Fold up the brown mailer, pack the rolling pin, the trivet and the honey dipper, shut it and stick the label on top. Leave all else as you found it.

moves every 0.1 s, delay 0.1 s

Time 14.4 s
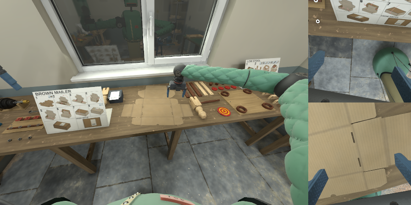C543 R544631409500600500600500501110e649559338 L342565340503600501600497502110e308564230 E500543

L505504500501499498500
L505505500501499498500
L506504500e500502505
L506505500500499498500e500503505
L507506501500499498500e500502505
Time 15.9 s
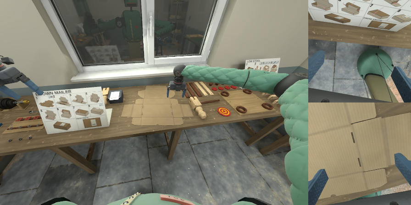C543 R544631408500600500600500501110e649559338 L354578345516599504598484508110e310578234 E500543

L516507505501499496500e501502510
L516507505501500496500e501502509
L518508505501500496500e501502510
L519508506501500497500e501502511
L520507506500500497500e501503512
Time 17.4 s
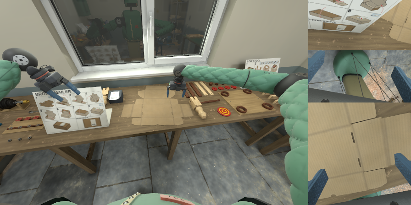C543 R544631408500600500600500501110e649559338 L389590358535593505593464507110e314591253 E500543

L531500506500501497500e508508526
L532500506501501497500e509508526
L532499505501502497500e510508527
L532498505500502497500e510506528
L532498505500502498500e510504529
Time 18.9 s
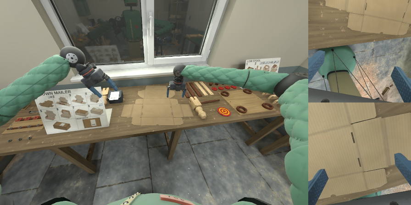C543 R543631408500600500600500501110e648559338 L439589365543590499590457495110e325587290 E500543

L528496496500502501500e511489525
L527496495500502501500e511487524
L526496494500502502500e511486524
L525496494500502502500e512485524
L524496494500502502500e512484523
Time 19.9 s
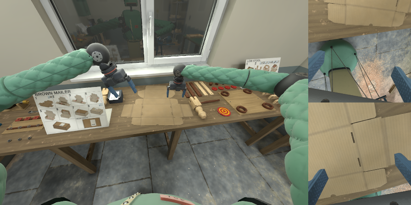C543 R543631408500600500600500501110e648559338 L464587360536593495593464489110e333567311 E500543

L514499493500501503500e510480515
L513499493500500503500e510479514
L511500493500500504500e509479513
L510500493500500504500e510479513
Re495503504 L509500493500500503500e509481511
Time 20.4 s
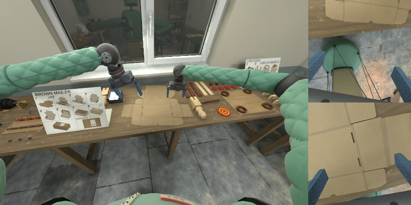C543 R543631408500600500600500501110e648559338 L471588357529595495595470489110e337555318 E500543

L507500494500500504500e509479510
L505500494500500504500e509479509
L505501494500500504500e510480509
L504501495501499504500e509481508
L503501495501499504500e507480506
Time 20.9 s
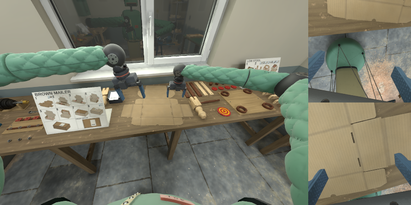C543 R543631408500600500600500501110e648559338 L475589354522597495597477489110e341542322 E500543

L501500496500499503500e509480505
L500501496500499504500e508482505
L500500496501498504500e508482505
L500500496501498503500e507481503
L498501496500499503500e508484503
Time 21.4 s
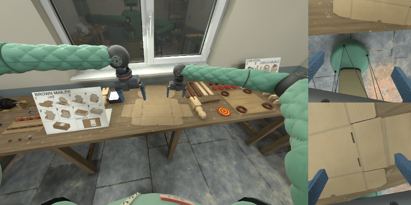C543 R543631408500600500600500501110e648559338 L475591353516599496598484492110e344530323 E500543

L498501496500499504500e508485504
L498500497501498504500e507484503
L497500497501498503500e505485501
L496500497501498503500e505486501
L496500498501499503500e507487502
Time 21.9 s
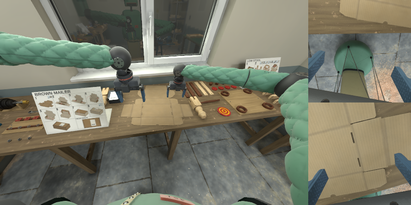C543 R543631408500600500600500501110e648559338 L473592351510600497599490495110e347520323 E500543

L496500498500499503500e507488502
L496499498500498502500e507489501
L497499499501498502500e505490501
L496499499501498502500e505491501
L496499498501499502500e505492501
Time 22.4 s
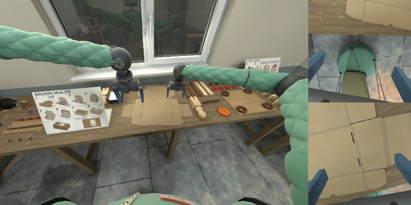C543 R543631408500600500600500501110e648559338 L471592351505600499600495497110e349512322 E500543

L497499498501499502500e505493502
L497500498500499502500e504494502
L497499499500499502500e505494502
L497498499e505496502
L497499499500499501500e503497502
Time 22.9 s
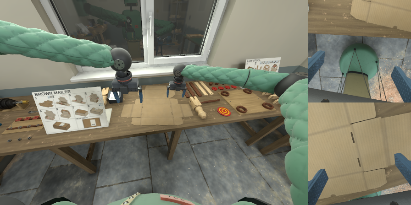C543 R543631408500600500600500501110e648559338 L469592351501600499600499499110e350506321 E500543

L498499498501499501500e502497502
L499499498501499501500e503499503
L499499499e503500503
L499499499
hold
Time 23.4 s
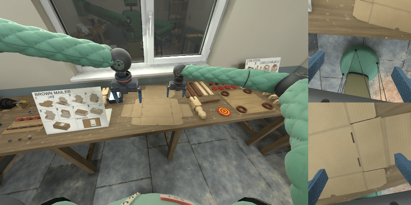C543 R543631408500600500600500501110e648559338 L468592351500600500600500501110e351503320 E500543

hold
hold
hold
L500498498
L501497498
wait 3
R500499499500500500460 L501514520500500500460
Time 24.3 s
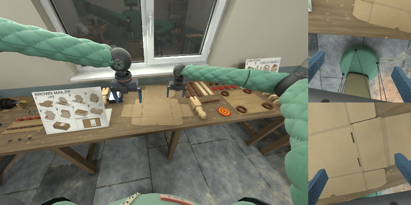C543 R543631408500600500600500501110e648559338 L468592351500600500600500501110e351503320 E500543

L503529542e516519525
L504536552e521521529
R500499500 L504535552e521521528
L504534550e521523527
L504533549e523524527
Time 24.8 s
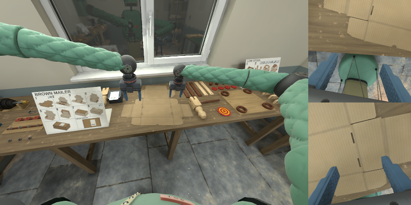C543 R543631408500600500600500501070e648559338 L470607371500600499600500501070e358511330 E500543

L504534550e524526527
L504533550e526528527
L504535551e529528527
L503533548e527527524
L502519530
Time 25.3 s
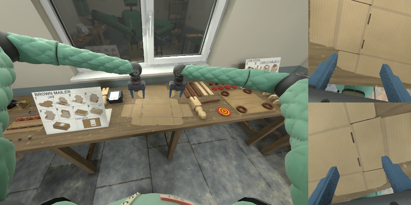C543 R543631408500600500600500501070e648559337 L472626399500600499600500501070e369522342 E500543

hold
hold
L499497498
hold
hold
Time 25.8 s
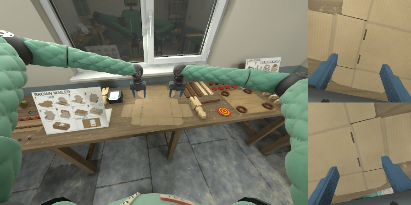C543 R543631407500600500600500501070e648559337 L473631406500600500600500501070e373526345 E500543

R499500500
R498500500 L499500500
L499499500
hold
hold
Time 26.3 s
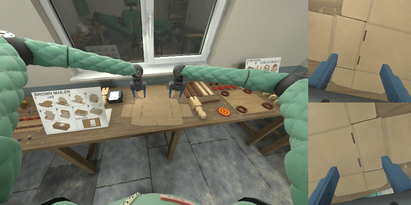C543 R543631407500600500600500501070e647559337 L472631407500600500600500501070e373526345 E500543

hold
R514514515500498499460 L487516505500499500460
R529531531500496499460 L475533512500499500460
R536539537500495500460e494518503 L470541516500500500460e497528503
R533537535500495500460e492516504 L473539514500500500460e501525504
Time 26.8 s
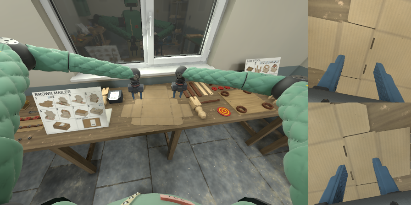C543 R551640417500600500600500505032e647562338 L466641411500600500600500502038e371531345 E500543

R529543528500496500470e489522506 L477542510501500500470e503529506
R520546518501498500500e487525506 L486542505e506530506
R511537508 L493532501e509526508
R504524502 L497522500e509520507
R499514499 L500513499e510515507
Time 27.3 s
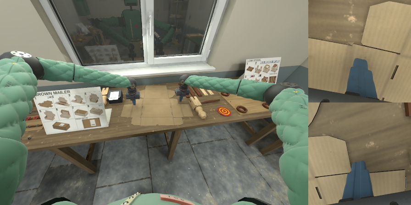C543 R562662427500600499600500510000e645571337 L457662414500600500600500501000e370542346 E500543

R499509498 L500508499
R499503499 L500506499
R500501499 L500507499
L500506499
hold
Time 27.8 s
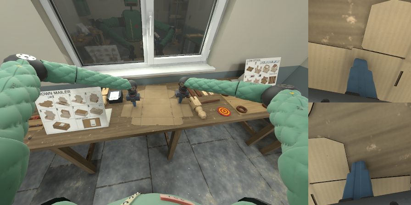C543 R562666428500600500600500510000e645573338 L457665415500600501600500501000e371545347 E500543

R499499500
hold
hold
L500506499500500500500
hold
R500497499
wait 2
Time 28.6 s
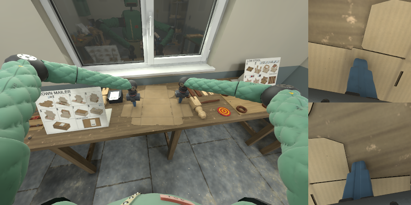C543 R562666428500600500600500510000e644573339 L457665416500600500600500501000e371545348 E500543

hold
R491498499
R485497499501499499500
R488495499508499499500
R492493499514500501500
R494482499511501504500
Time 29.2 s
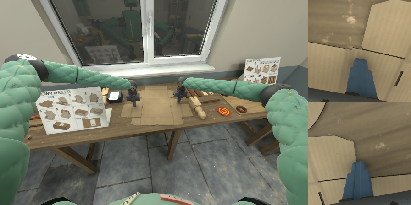C543 R558665428501600505599499510000e643573339 L457665415499600500600501501000e372545348 E500543

R489471499505500506500e504493498
R482469499501501506500e497491504
R474475499499501507500
R468481499496501507500
R466489499494502507500
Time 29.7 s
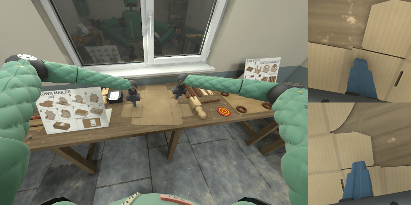C543 R550653428491599515599508509000e647570338 L457665416500600500600500501000e371546348 E500543

R465499499493502507500
R465508499493502507500e474514516
R469518498493502507500
R475523498494502507500
R483522499496501505500
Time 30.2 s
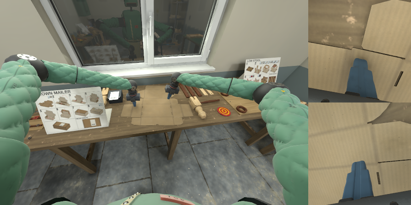C543 R532655428479598503598521503000e637575344 L457665416500600500600500501000e372545348 E500543

R491517499499501502500
R496512499
R499509499
R500505499
hold
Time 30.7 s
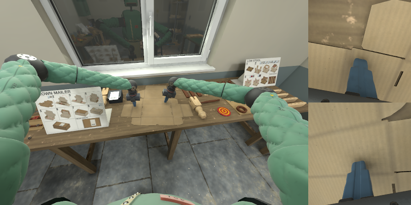C543 R527664427475597500597525501000e633582345 L457665415500600500600500501000e372545348 E500543

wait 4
R501499499
hold
hold
hold
R512487500500498496500
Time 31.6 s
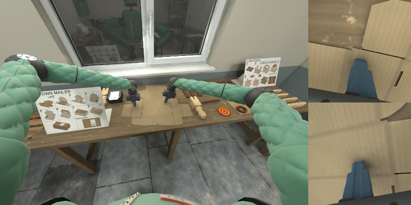C543 R527665427475597500597525501000e633582345 L458665415500600500600500501000e372545348 E500543

R526477500500497492500e504480502
R537481500501497490500
R542493499501497491500
R546499499500497491500
R545500500500497491500e509493495
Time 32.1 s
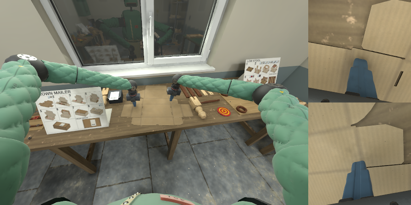C543 R542659428487599500599513506000e639575343 L458665416500600500600500501000e372546348 E500543

R542505500500497491500e506496496
R533509499500498493500e503499498
R519510499500499496500e498504501
R506510499
R499508500
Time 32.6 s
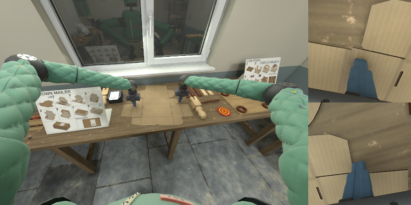C543 R561662428500600500599500510000e645572339 L457665416500600500600500501000e371545348 E500543

R499507499
R499504499
hold
hold
hold
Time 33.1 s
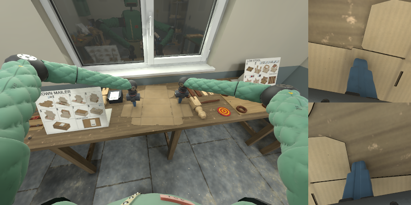C543 R561666428500600500599500510000e644574339 L457665416500600500600500501000e371546348 E500543

hold
R500500499
R500501499
R500501499
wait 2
R500500499
R499499499
R494499500
R489498500502500500500
R490496499508500500500
R493492498514500501500
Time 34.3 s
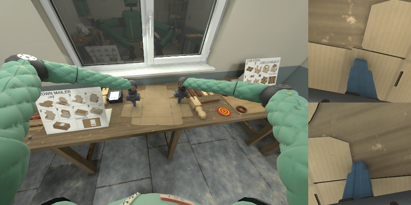C543 R560666428501600501600499510000e643574339 L457665416499600500600501501000e371546348 E500543

R489481498511500504500e507496495 L501506498
R483471498505499506500e502492500
R474469498501500508500
R467474498498500509500
R461483498496500509500
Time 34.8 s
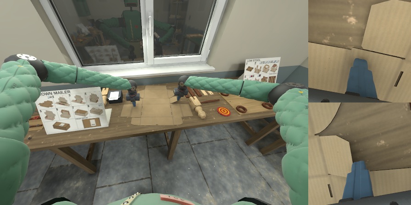C543 R555655428495599516600503508000e648569336 L456665416499600500600501501000e371545348 E500543

R461493498494501508500
R463500498493502508500e476511516
R465507498493502508500e474514516
R470517498493502507500
R475523499494502507500
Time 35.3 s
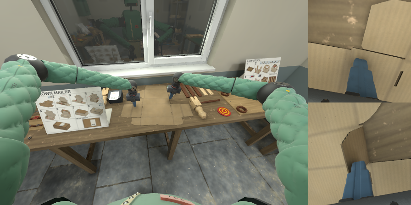C543 R536653428481598505598519504000e639573342 L457665416500600500600500501000e372545348 E500543

R483522499497501505500
R491518499
R496513499500500500500
R499510498
hold
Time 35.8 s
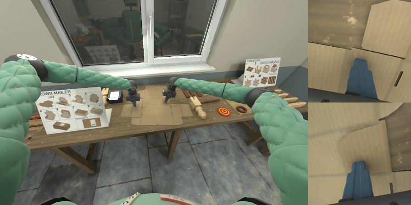C543 R527664427475597500597525501000e633581344 L457666415499600500600501501000e372545348 E500543

hold
L501497498
L500489500
L495488511500503500500
L489493522500505500500e508505505
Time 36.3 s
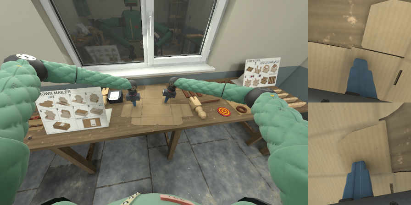C543 R527664427475597500597526501000e633582344 L457664416500600500600500501000e371545347 E500543

L487501524500505500500
L488505521500505500500
L492508512
L499508503
L507505499
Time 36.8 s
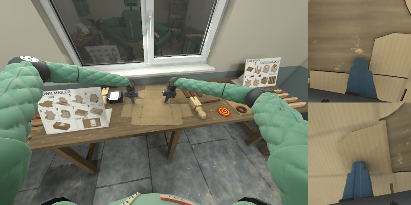C543 R528664427474597500597526501000e633582344 L452665426500600500600500493000e373548348 E500543

L513500499502500500500
L512498499508501500500e509499505
Re492504504 L507494499514501499500
L511482499512500496500
L517470499505500494500
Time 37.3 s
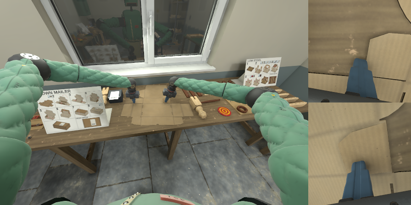C543 R528663427475597500597525501000e634581344 L454665427499599511600502493000e373544348 E500543

R498506498 L524470498501500492500
L531473499499499491500
L537483499496499491500
L540493499494499492500e519514512
L537501499493499492500e523516514
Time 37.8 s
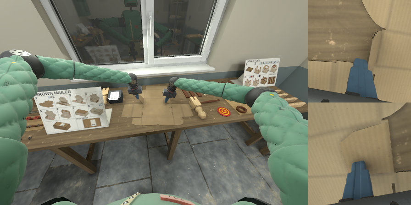C543 R528664428475597500597525501000e633581345 L466652427511599513599490495000e372542348 E500543

L534507499493498492500
L531517498493498492500
L525523499494498493500
L517523499497499495500
L509518499
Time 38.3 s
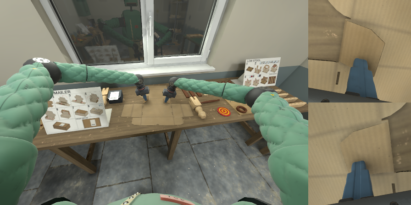C543 R528664428475597500597525501000e633581345 L484658427524597501597476501000e381552353 E500543

R498503498 L503511499
R498502498 L501506499e509509504
R498501498 Le509505504
hold
hold
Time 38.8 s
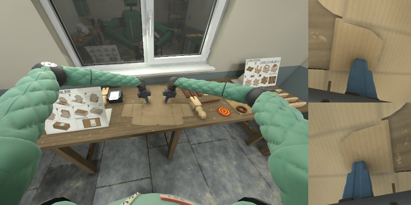C543 R528664427475597500597525501000e633581344 L486664427526597501597474501000e383556354 E500543

hold
hold
R515479498500500493500 L486483499500499506500
R532458497500500485500 L471464498500499513500
R542450493500500483500 L463455496500500515500e500462499
R546457483500499484500e514469496 L460458491500500515500
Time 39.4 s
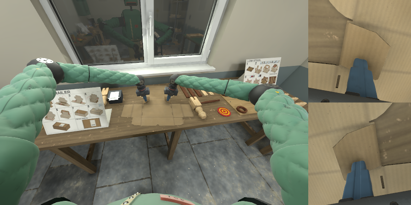C544 R534656426485599500599515501000e636574343 L480658426517599500599483502000e381549352 E500543

R543475467500498490500e525480485 L461471478500500511500
R536493452500498496500e532493476 L465486464500500507500
R529504444500497499500e533502472 L470498455
R523507442499497500500e531505471 L476503452
R519511438499497500500e528507471 L483512448
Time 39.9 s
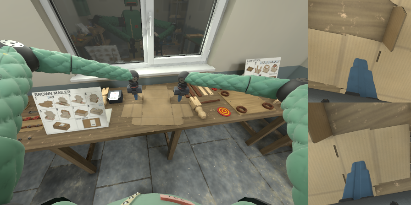C543 R555646408500600501600500505000e653563332 L462645413500600501600500502000e370533345 E500543

R514514439500497499500e525506473 L491517449
R510525450500497500500 L497527459
R507536462499498500500 L499536471499500500500e495533501
R504533480 L500533485e498540503
R500524494 L500523496e502529504
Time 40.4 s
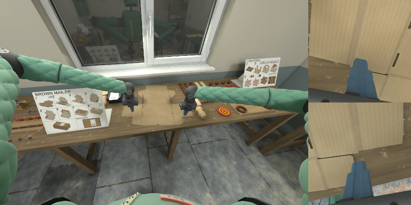C543 R562657381500600501600500510000e666568319 L457657390500600501600500502000e360539340 E500543

R499515499 L499514499
R499510498 L499508499
R500503498 L499505498
L500507498
hold
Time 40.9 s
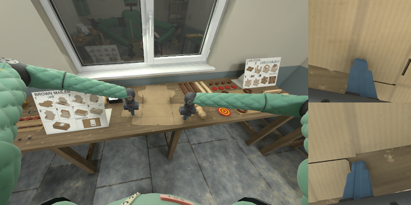C543 R563666379500600500600500510000e666571318 L458665389500600500600500502000e360546340 E500543

R499500500
hold
hold
R493499501
R488498501501500500500
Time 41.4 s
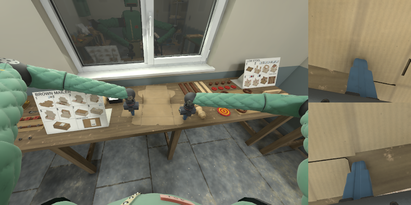C543 R563666380501600500600499510000e666572319 L457665390499600501600501502000e360547341 E500543

R490496501508500500500
R493492500515499501500
R489480499512499504500e506495494
R482470499505500507500
R474468499501500508500
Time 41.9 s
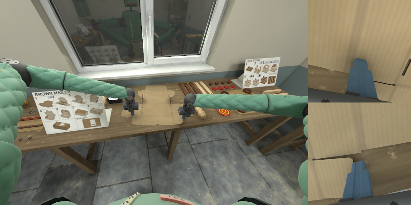C543 R559661380499599514600500509000e666571317 L457665390499600500600501502000e359546341 E500543

R467474499499500509500 L501507498
R463485499497501509500
R462492499494502509500e483504519
R463499499493502508500
R466507499494502508500
